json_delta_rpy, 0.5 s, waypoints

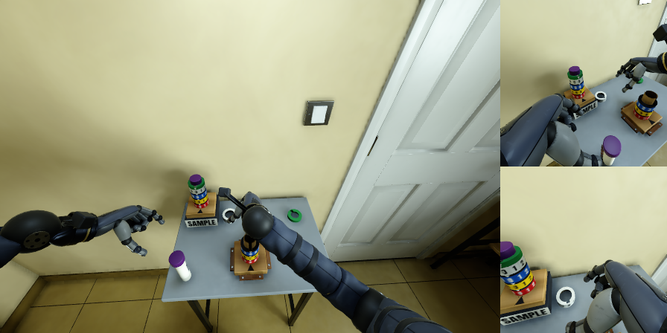R 540 16 153, 28 48 -83, 87 -49 1, 50, tips 15 2 124, 15 91 126, 6 43 74, -10 41 66, -22 39 59. L 423 241 216, -11 -49 -86, -98 21 1, 51, tips 15 -2 125, 15 -92 126, 6 -44 74, -10 -40 66, -22 -39 60. Base. Camera 136 -5 685, 76 -4 -64, -6 -100 0

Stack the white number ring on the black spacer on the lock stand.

{"right": {"position": {"x": 79.3, "y": 34.9, "z": -99.3}, "rotation": {"roll": -3.4, "pitch": 2.4, "yaw": 30.1}, "grip": 0.53, "thumb": {"thumb_x": 0.2, "thumb_y": 0.6, "thumb_z": -0.2}, "index": {"index_x": 0.0, "index_y": 0.2, "index_z": 0.0}, "middle": {"middle_x": 0.0, "middle_y": 0.0, "middle_z": 0.1}, "little": {"little_x": 0.2, "little_y": 0.0, "little_z": 0.1}}, "left": {"position": {"x": -0.5, "y": 0.0, "z": 0.0}, "thumb": {"thumb_x": 0.0, "thumb_y": 0.1, "thumb_z": 0.0}, "index": {"index_x": 0.0, "index_y": -0.2, "index_z": 0.0}, "middle": {"middle_x": 0.0, "middle_y": 0.0, "middle_z": 0.1}, "ring": {"ring_x": 0.0, "ring_y": 0.0, "ring_z": 0.1}, "little": {"little_x": 0.2, "little_y": 0.0, "little_z": 0.1}}, "base": {"forward": -0.1, "left": 0.0, "turn_left": 0.0}}
